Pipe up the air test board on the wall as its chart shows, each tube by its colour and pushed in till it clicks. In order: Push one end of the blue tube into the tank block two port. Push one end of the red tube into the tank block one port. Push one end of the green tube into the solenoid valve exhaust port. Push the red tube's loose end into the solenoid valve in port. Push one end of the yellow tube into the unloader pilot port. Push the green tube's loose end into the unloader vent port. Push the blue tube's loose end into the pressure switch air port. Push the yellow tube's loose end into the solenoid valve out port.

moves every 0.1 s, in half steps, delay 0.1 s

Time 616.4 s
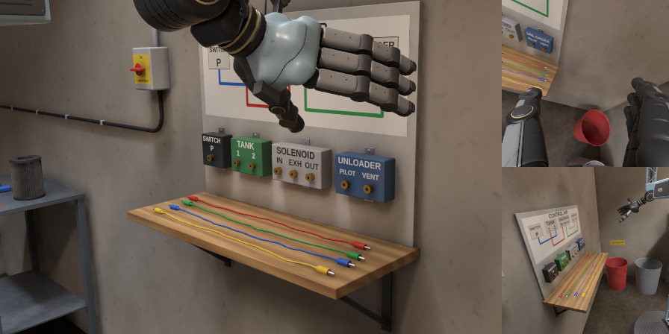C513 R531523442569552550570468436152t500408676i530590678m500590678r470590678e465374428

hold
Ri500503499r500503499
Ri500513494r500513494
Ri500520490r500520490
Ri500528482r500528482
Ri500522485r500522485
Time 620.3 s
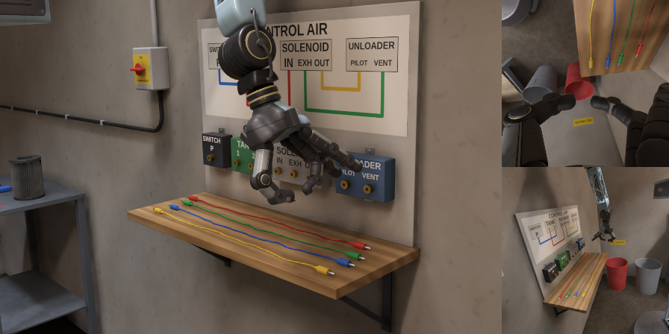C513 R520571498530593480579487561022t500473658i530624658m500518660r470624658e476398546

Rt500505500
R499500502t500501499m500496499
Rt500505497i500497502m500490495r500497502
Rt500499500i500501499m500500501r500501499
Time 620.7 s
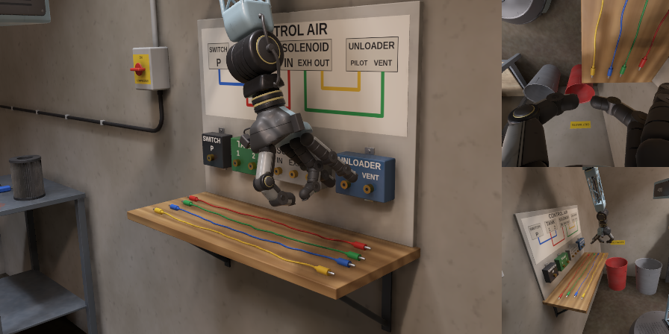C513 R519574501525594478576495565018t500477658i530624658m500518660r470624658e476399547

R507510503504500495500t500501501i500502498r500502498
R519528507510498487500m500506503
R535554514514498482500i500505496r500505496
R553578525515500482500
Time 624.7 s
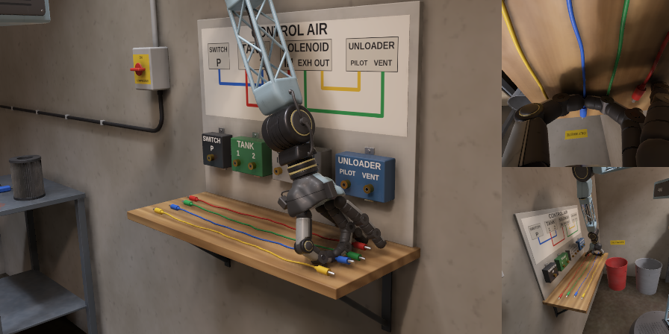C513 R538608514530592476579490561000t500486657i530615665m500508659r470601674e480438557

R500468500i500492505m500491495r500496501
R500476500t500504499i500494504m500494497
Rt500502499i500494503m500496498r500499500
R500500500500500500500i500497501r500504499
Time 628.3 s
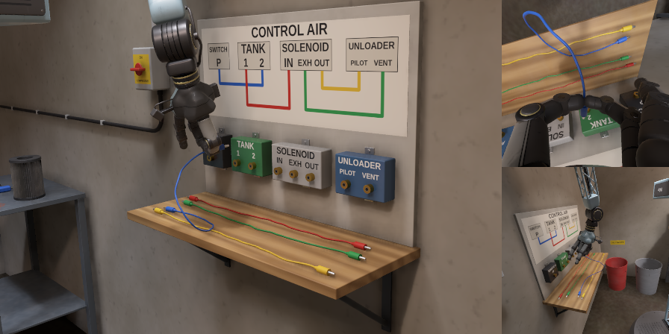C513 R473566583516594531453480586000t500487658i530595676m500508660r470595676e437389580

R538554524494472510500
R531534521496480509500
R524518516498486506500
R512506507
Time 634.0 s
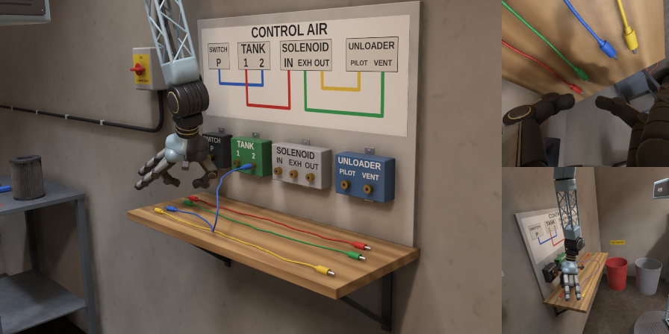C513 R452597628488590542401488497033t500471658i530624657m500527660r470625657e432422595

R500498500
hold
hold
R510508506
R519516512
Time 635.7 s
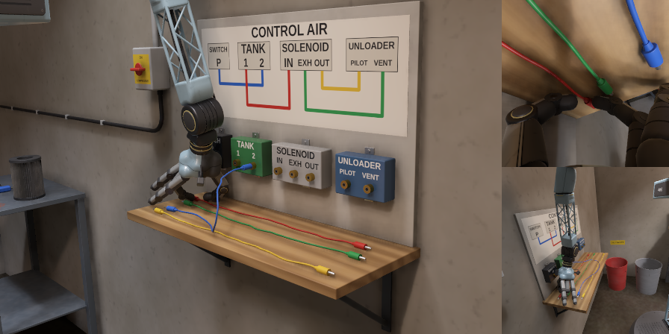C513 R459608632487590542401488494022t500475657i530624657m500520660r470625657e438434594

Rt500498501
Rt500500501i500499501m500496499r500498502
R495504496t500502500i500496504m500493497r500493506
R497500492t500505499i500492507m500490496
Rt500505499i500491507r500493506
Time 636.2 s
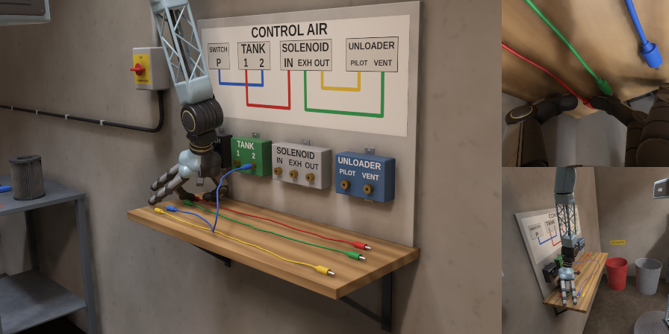C513 R459608632487590542401488494017t500476656i530623658m500517659r470623658e437434594

R499498497t500505499i500492506m500494498r500492506
Rt500505499i500492506m500496499r500492506
Ri500492505m500496499r500492506
Rt500504500i500492505m500496500r500492505
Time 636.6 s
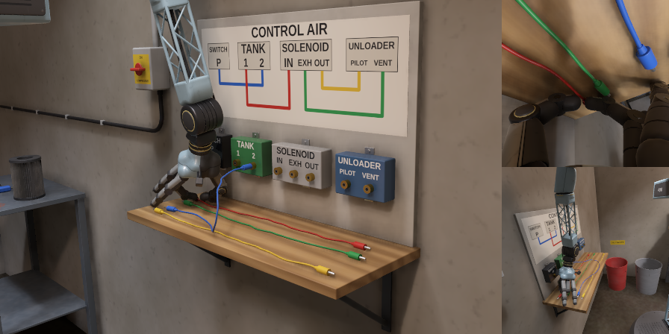C513 R458608631486590542401488494005t500481656i530615665m500509656r470615665e438434594

Rt500504500i500492505m500496500r500493504
Rt500504500i500492505m500496500r500497502
Rt500505499i500492505m500496499r500495503
Ri500492505m500496499r500495503
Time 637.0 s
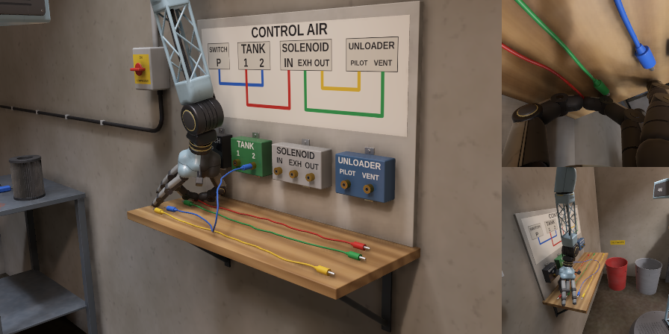C513 R458608631486590541401487494000t500485656i530611668m500505656r470605671e438434593

Rt500505499i500492505m500495499r500497502
R499496497i500492505r500498501
R496488494t500505498i500492505m500494498
R491476490t500506497i500492504r500500499
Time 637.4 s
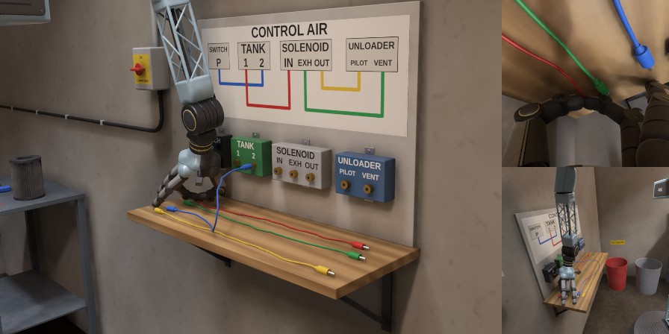C513 R458608631485590541401486495000t500486657i530608670m500505658r470602674e438433593

R485470488t500506497i500495503m500493497r500499500
R490476492t500504498i500496502m500496498r500498501
Rt500503499i500497501m500498500r500496502
Ri500500499r500498500
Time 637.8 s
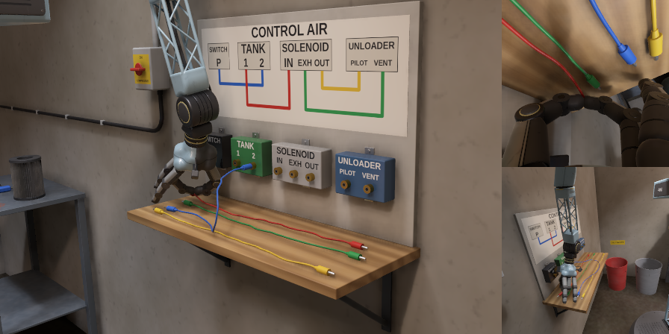C513 R456602629486590542401488495000t500487658i530600674m500505658r470601674e436428594

Rr500501499
Ri500503498m500497499r500503498
R498500499t500504498i500501500m500496498r500502499
Ri500500501r500499500
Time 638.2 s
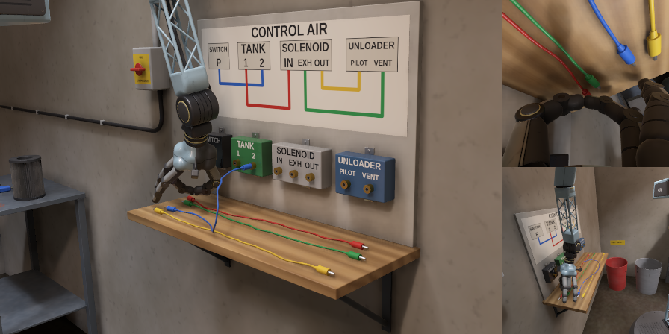C513 R456602629486590542401488494000t500487658i530600674m500506659r470600674e436428594

R500498500t500499499i500505497m500502499r500506497
R498496499t500490501i500516490m500514501r500517490
R491494494500504500500t500484501i500518488m500521501r500518489
R482492486501508498500t500484501i500519487m500520501r500516489
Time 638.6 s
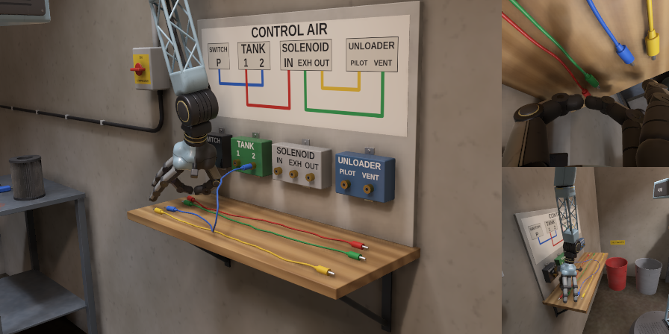C513 R456602629486590542401488495006t500483658i530609669m500512659r470610668e436427594

R464492477500514496500i500512491r500512490
R452496470497522490500t500495499r500508493
R470492495496528488500
R501484526494530487500
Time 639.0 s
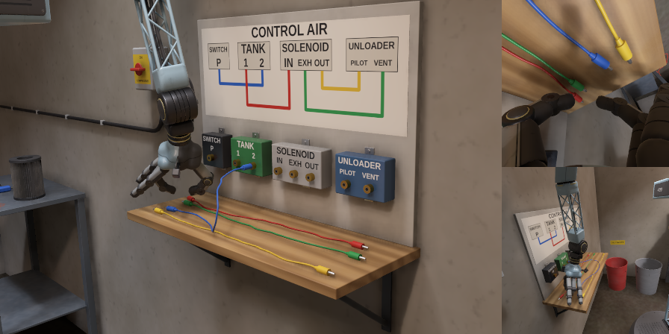C513 R448601624496591542401492507035t500470658i530624658m500528660r470624658e428425598

R523480541494524498500i500501499
R528482537494514509500
R527486519496508509500
R514494508i500502498
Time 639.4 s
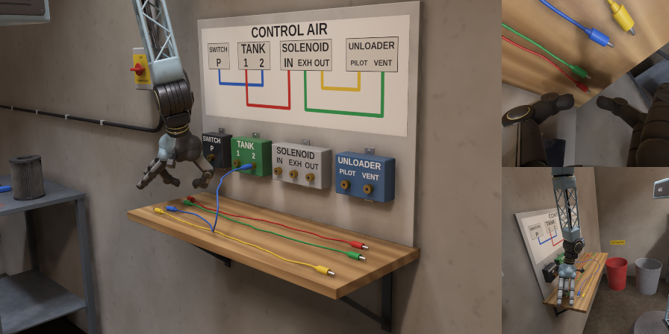C513 R453597631502592538403493523035t500470658i530623658m500529660r470625657e425420598

hold
hold
R510512497500496500500t500501500i500502498m500499500
R517526494502494501500i500501499m500498499r500499501
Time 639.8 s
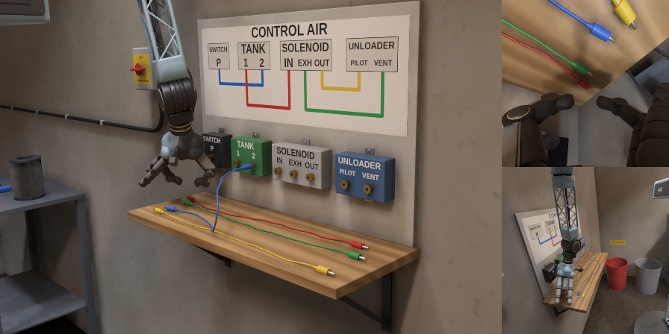C513 R453597632501592538403492523035t500470658i530623659m500529660r470625657e429419596

R517536494502492501500t500503499i500499500m500495498r500496504
R512540496500492500500t500501500i500502498m500499500r500500501
R507534498500494500500t500502499i500502498m500496499r500498502
R501528496t500500501i500505495m500500501r500501499
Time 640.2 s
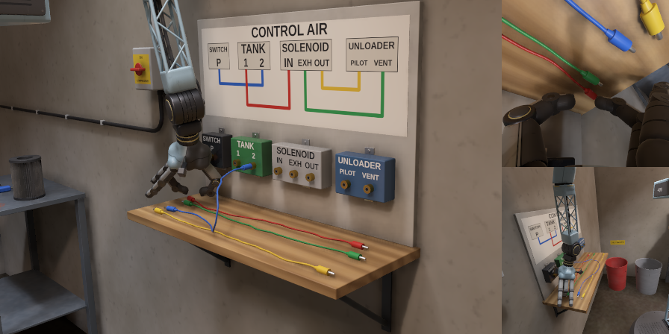C513 R457605631499592538402491517031t500471657i530620662m500526659r470624658e433426595

R501520498t500503501m500497501
R501514498t500504501m500496501
R500506500t500505500
Rt500504500m500496500r500502498
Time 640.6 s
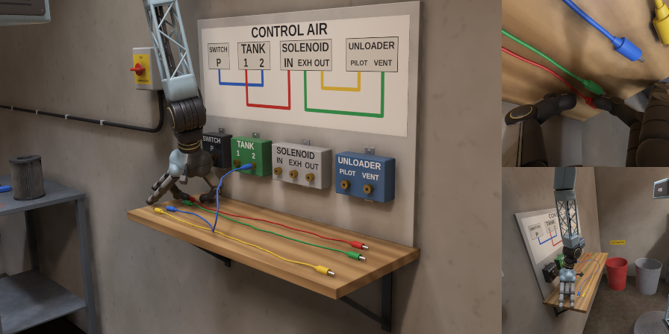C513 R457608630498592538402491517025t500474658i530619662m500523660r470622659e434431595

Rt500503500
Rt500500499i500505496m500497499
Rt500502498i500502499m500494497r500499501
Rt500503498i500497503m500493497r500494504
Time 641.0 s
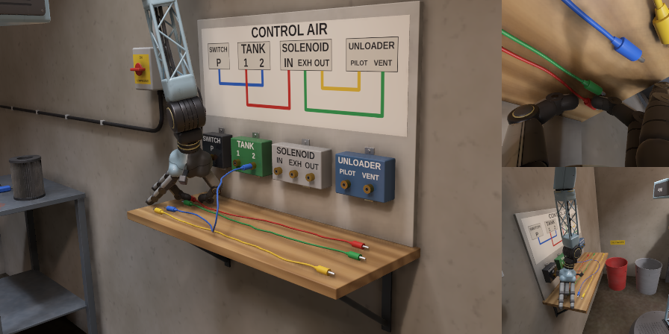C513 R457608630498592538402491517019t500477658i530620661m500519660r470622660e434431595

R501500503t500505498i500492506m500492497r500492506
R500502504t500505499i500492506m500493498r500492506
R501502503t500505499i500492506m500494498r500492505
Rt500504499i500492506m500495499r500492505
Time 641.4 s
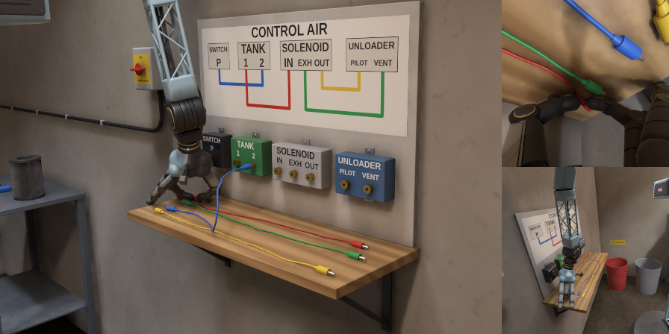C513 R456609631498592538402491517007t500481656i530617663m500511656r470614666e434431595

Rt500504499m500496499r500492505
Rt500504499m500496500r500492505
Rt500505499i500492506r500492505
Rm500497500r500492504
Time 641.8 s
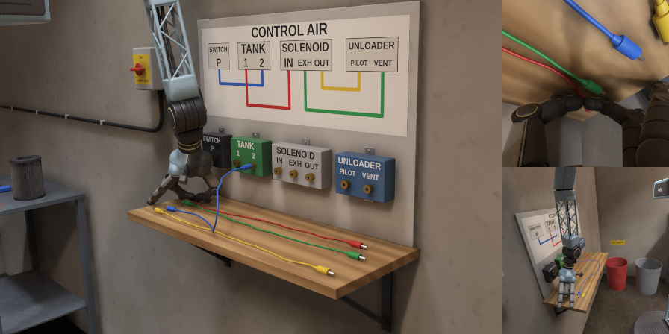C513 R456608631498592538402490517000t500484656i530616664m500506655r470604672e435431595

Rt500505499m500496500
R502500501i500492506
R502496501t500505499m500496499r500496501
R500488500m500495498r500497501
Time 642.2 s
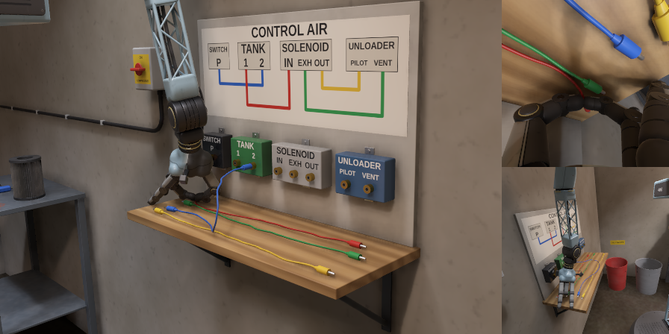C513 R457608631497592538402490517000t500486656i530615666m500505657r470597675e436431594

R500476500t500505498
R500468500t500505498m500494498
R498478499t500504499m500497500
R500492500t500502499m500499500r500501500
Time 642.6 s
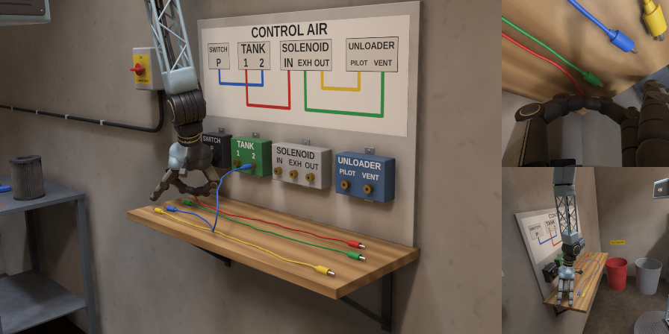C513 R457603631498592539402491517000t500487657i530608670m500505657r470594676e434426595

Rt500503499i500502499r500504498
Ri500503498m500498500r500505498
Ri500502498m500496499
Rt500504498i500500499m500495498r500501500
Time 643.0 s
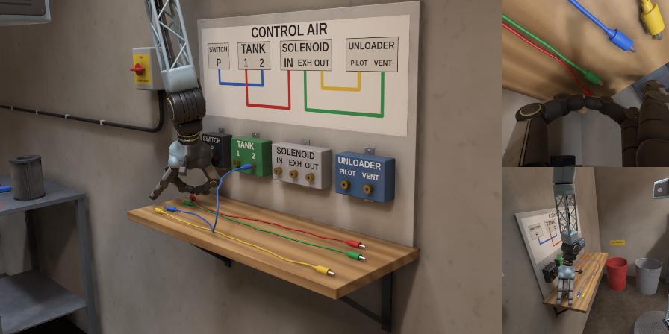C513 R457603631498592538402491517000t500487658i530609669m500507659r470598675e434425595

hold
R500498500t500500498i500505497m500500499r500506497
R498496499t500495500i500512492m500508501r500516490
R497492497500502500500t500491500i500514489m500513501r500516490
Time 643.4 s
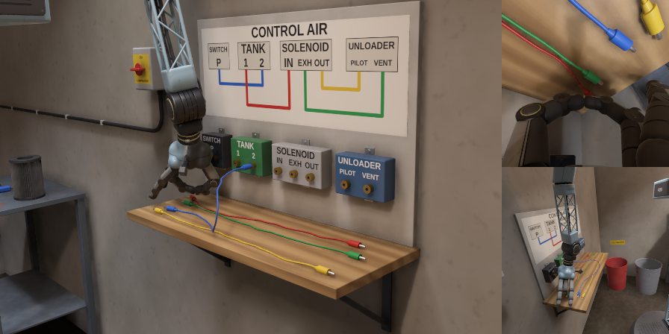C513 R457603631498592538402491517000t500487658i530610668m500507659r470600674e434425595

R490490494503504499500i500507494r500516489
R478492489504506495500i500505496r500513490
R472492489504504491500i500505496r500510492
R482482502501496492500
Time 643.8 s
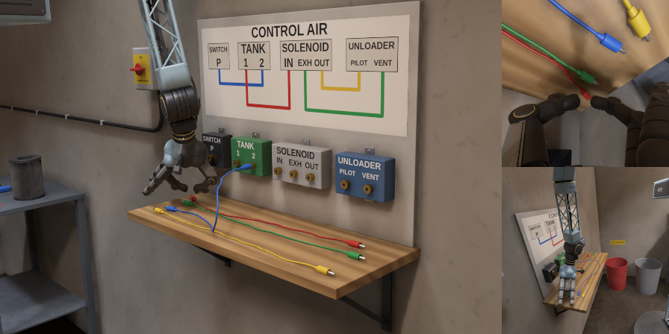C513 R454601629501592540402493520016t500479658i530619662m500519660r470620660e429424597

R497476512496488499500i500504496
R507482509495486507500
R509490504496490509500
R504496501498494506500
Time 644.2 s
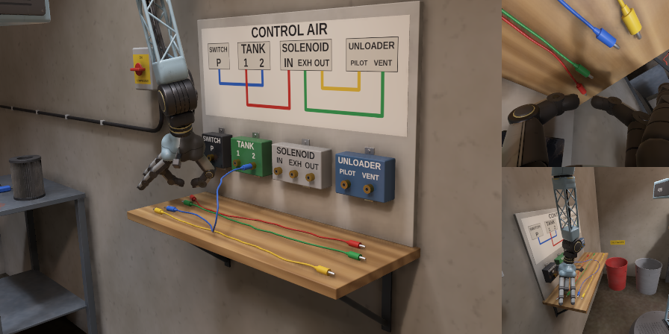C513 R453597631498592539401493513018t500478658i530624658m500519660r470624657e427420597

hold
hold
hold
R507508503t500498500m500502500
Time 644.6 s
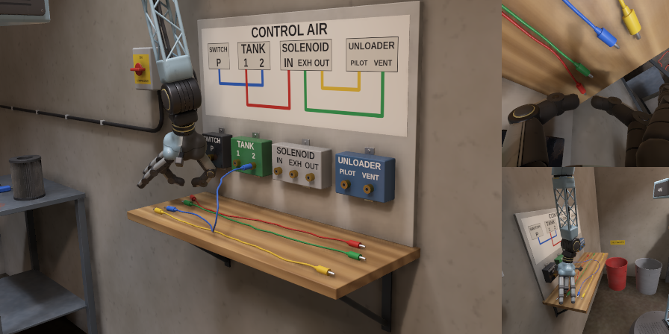C513 R453597631496592538401492511018t500478658i530624657m500519660r470624657e432419594

R512518507500498500500
R514528508499496502500
R515532506499496502500
R512532503500496500500
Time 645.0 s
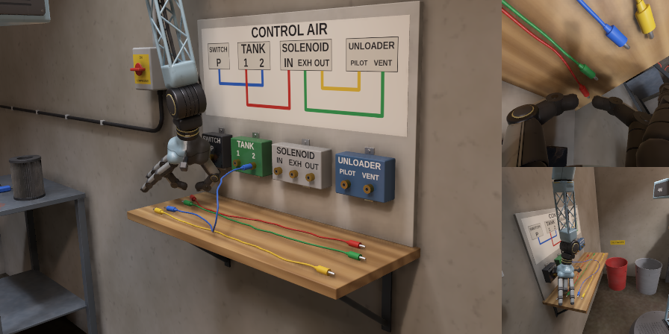C513 R455601632495593538401491509021t500477658i530624657m500521660r470624657e435423593

R506532502502496501500
R502528501
R503522499t500503500m500498500
R500514500t500506500m500495500
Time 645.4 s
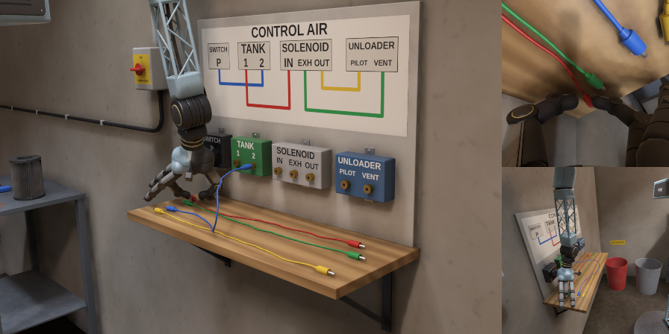C513 R456608633494592538401490507021t500476658i530624657m500521660r470624657e439430593

R500508500
R497506501m500495500
R498506499t500502501m500495500
Rt500502501m500495500
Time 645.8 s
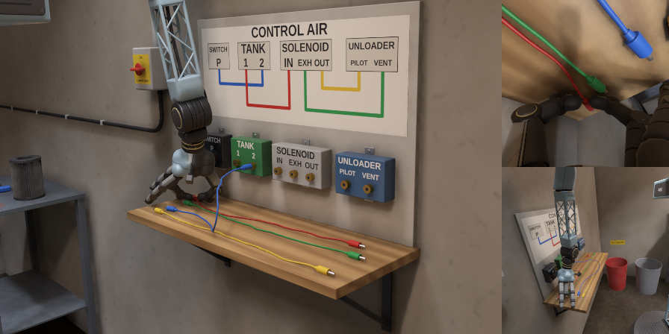C513 R457609633494592538401491507012t500482657i530624657m500517660r470624657e438431593

Rt500502501m500495500
R496504499500500500500t500503501m500495500
Rt500498501m500499500
Rt500501500i500499501m500496498r500498501
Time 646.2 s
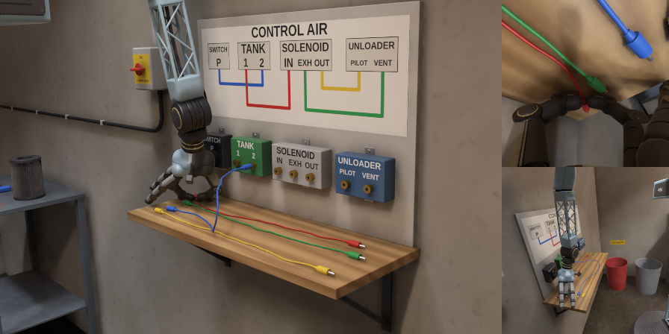C513 R457609633494592538401491507005t500483657i530624657m500512661r470624657e438431593

Rt500504498i500494505m500492495r500494505
R497498497t500506498i500493506m500490494r500493506
R495488496i500492506r500492506
R495474496t500504499i500492506m500493497r500492506
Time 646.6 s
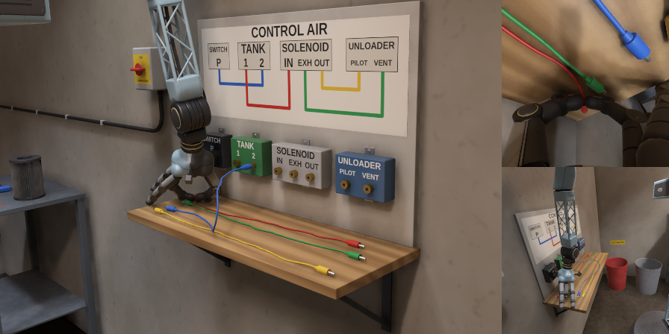C513 R456609632494592538401491507001t500485657i530619661m500509659r470619662e438431594

R494466493t500503499i500492506m500496498r500492506
R496478494t500502499i500492505m500497499r500492505
R498492499t500503499i500492505m500497499r500492505
Ri500492505r500493504
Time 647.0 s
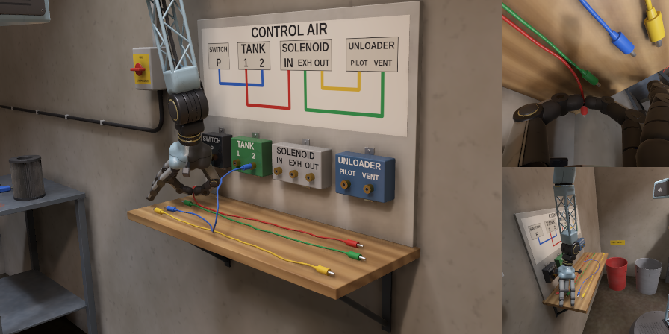C513 R455603631494592538401491507001t500485658i530611667m500508659r470611668e436426593

Ri500494504r500494503
hold
R500498496
R500490483501508498500
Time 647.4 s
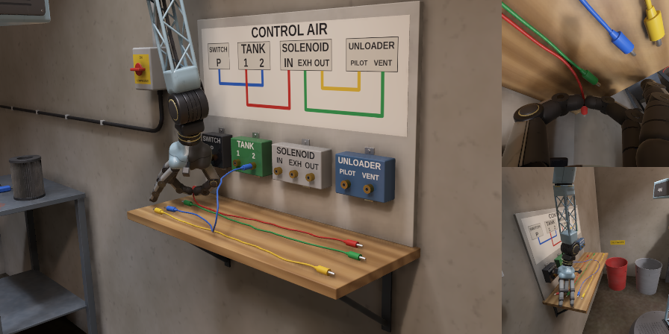C513 R455603632494592538401491507000t500485658i530603672m500509660r470602672e436426593

R505476465501520496500
R508462447501530496500m500495498
R513452434501538496500t500504498i500497501m500494497r500498501
R517448429503540499500i500496502m500493497r500496502
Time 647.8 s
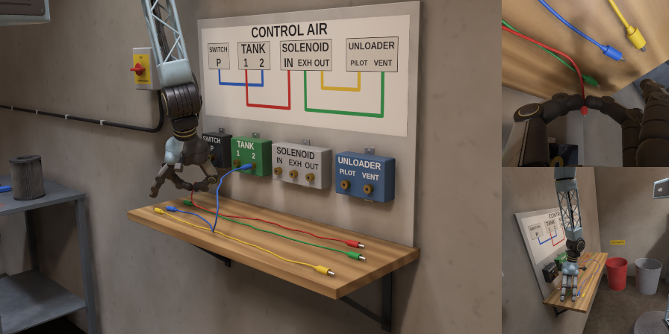C513 R457597623502592539403493523000t500485658i530602673m500509660r470602672e431421595

R521446429502540501500t500505497i500495502m500492496r500495503
R525448430502540507500t500506497i500496502m500491495r500495503
R529448436501540513500i500496502m500490495
R537452444499540519500
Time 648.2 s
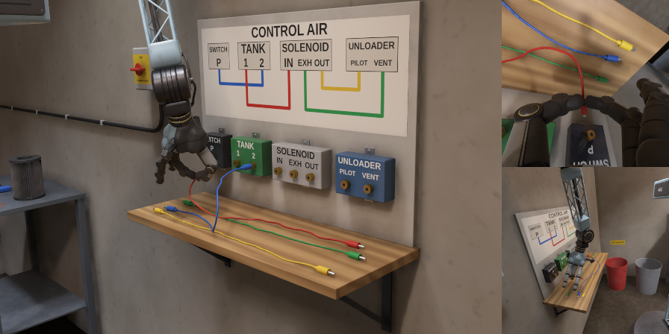C513 R462586608512592539414489551000t500485658i530597675m500508660r470597675e430410593

R542460452498538523500t500507496r500498501e578444432
R541474471494532526500m500490494e582458427
R538486491491526522500e585472426
R535494505492518516500e576486433
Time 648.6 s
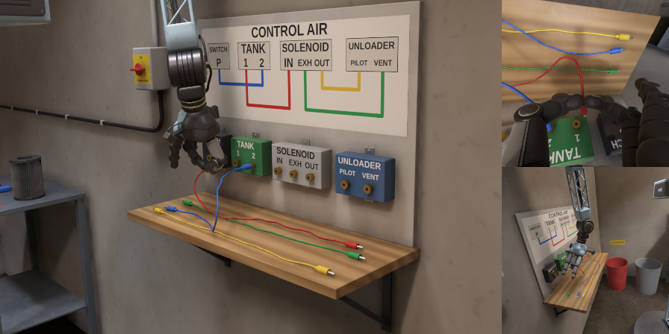C513 R469579600507593535431480570000t500485658i530595676m500508660r470595676e445400580

R524502510494512510500e562498447
R512502507497506507500t500506497i500499500m500491495e539502466
R505500504t500505498m500494497e516500487
Rt500504498i500502499m500495497r500503499e503500497
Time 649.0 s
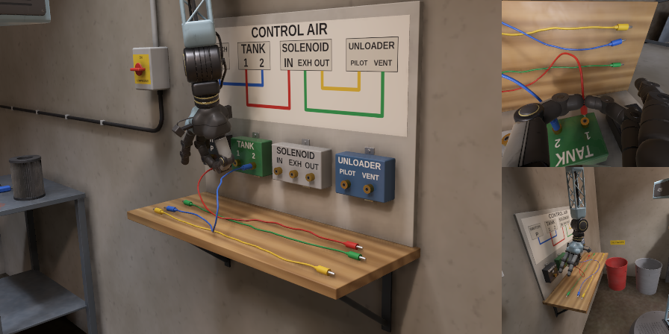C513 R474579601502595530441477577000t500485658i530594676m500508660r470595676e457398570

Ri500505498r500505498e500500500
Ri500506497r500506497e500500500
Ri500505497e500500500
R500500500
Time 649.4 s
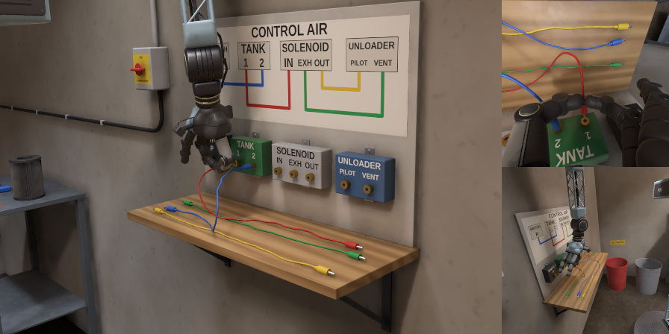C513 R474579602502595530441477577000t500485659i530599674m500508660r470600674e457398569

R504500506497500501500
R508498512497502503500i500502499r500502499
R512496513497502503500
R513498510
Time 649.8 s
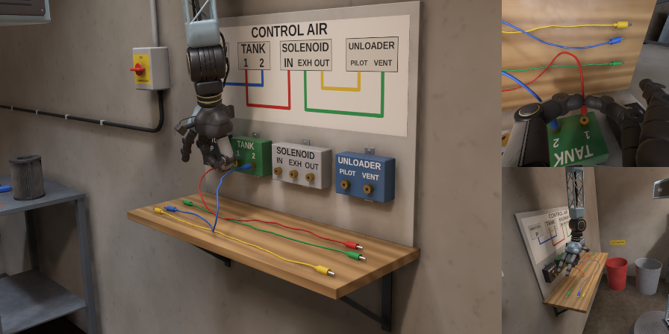C513 R475579603501596528442477578000t500485659i530601673m500508660r470602673e460398567

R512498509
R511500511
R513500511
R513500511
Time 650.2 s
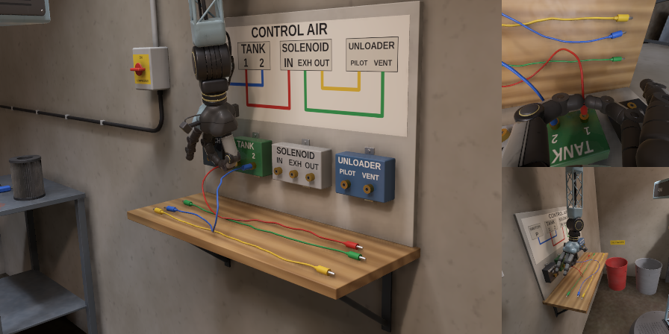C513 R477578605501596528442478578000t500485659i530602672m500508660r470602673e464398562

R516498515m500494497
R521498519t500505497i500498502m500493496r500498501
R521498519i500496503m500492495r500496502
R524494522t500506497i500494503m500491495r500495502
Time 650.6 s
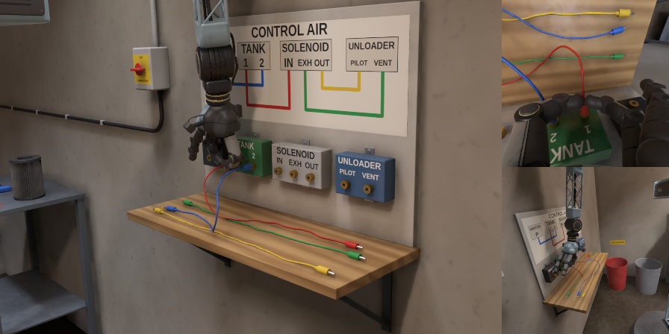C513 R479579607500596527442478578000t500485658i530602673m500508661r470602673e468400559

R525494523m500490494r500494503
R525494523t500507497r500494503
Rt500507496i500498501
hold
